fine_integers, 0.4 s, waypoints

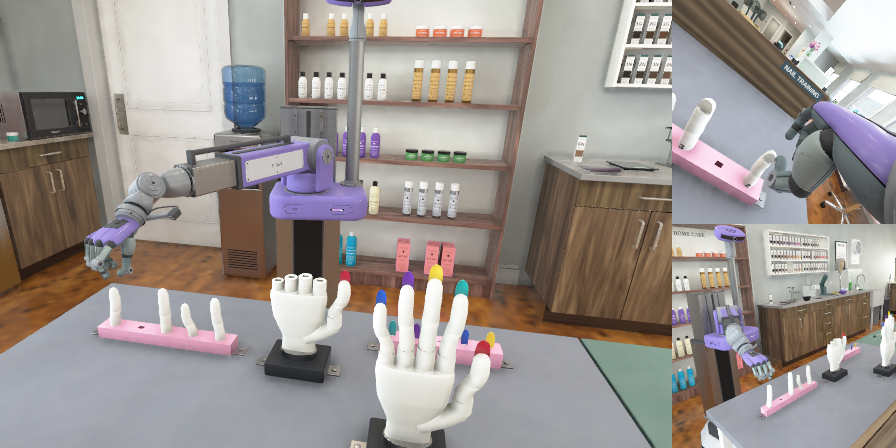R 704 -375 928, 33 -6 -94, 92 -19 33, 11, tips 17 26 104, 17 69 105, 6 36 87, -9 31 79, -18 32 70. Base. Camera 1468 64 1317, -95 3 -32, 2 100 3
70406,-37507,92750,22219,18116,3191,1134,1742,2639,10375,1727,6942,10538,594,3603,8655,-875,3148,7863,-1800,3193,7029,0,0,0

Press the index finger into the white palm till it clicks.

70987,-37579,89530,24245,19769,256,1186,1662,2554,10392,1705,6956,10531,583,3585,8626,-870,3119,7753,-1775,3205,7085,1,3,0
